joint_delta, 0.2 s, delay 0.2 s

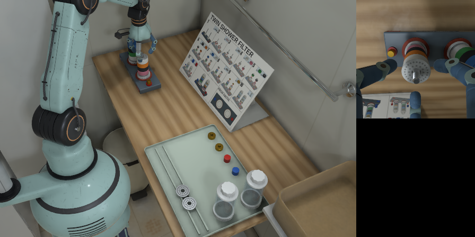R joints 43 26 94 7 55 -23, 376 -350 1003, 0 0 -100, 92 -40 0, 60, tips 0 -38 146, 33 19 146, -33 18 146. Torso joints 278. Base. Camera -811 -107 1950, 63 -22 -75, -32 -95 1

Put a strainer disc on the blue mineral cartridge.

R528417613504475486501t500500500i500500500m499500500 B500500500
